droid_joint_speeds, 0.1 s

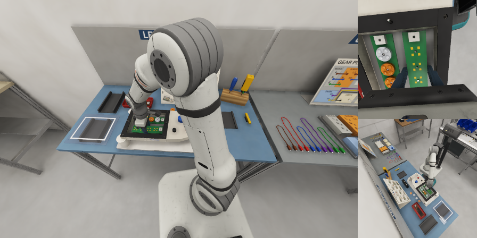R joints -37 19 119 -1 41 -41, 412 266 72, 0 0 -100, -98 19 0, 50. Torso joints 480. Base. Head -8 51. Camera -1 139 641, 62 -9 -78, -14 -99 0

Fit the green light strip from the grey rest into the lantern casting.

[0.00, 0.03, 0.01, 0.00, -0.04, 0.00, 0.62, 0.000, 0.000, 0.000, 0.00, 0.00, 0.00]
